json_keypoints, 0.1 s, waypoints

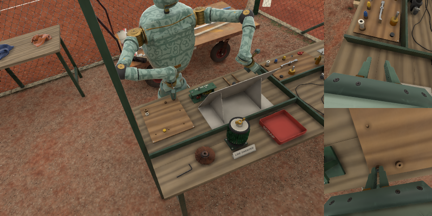R 405 -154 25, 0 0 -100, -6 -100 0, 8. L 526 417 75, 4 63 -77, 100 -7 -1, 37. Base. Camera 1354 -483 1025, -66 16 -73, 39 91 -15
{"right": {"points": [404.1, -154.3, 145.1, 405.5, -140.1, 25.1, 403.8, -168.5, 25.1]}, "left": {"points": [520.5, 340.8, 167.7, 554.2, 414.6, 74.7, 496.9, 418.8, 75.0]}, "base": [0.0, 0.0, 0.000]}

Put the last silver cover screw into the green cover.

{"right": {"points": [404.2, -153.8, 155.8, 405.5, -143.3, 35.8, 404.1, -163.3, 35.7]}, "left": {"points": [519.9, 340.7, 168.1, 553.6, 414.5, 75.2, 496.2, 418.7, 75.5]}, "base": [-0.2, -0.5, 0.000]}
